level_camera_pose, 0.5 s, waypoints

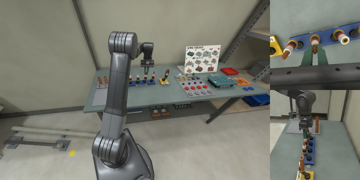R 103 476 704, 0 100 0, -100 0 1, 11. Base. Camera 620, 0 70 71, 100 0 0
R526619426500600500400500501011 B500500500

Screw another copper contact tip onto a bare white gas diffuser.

R526618426500600500400500501022
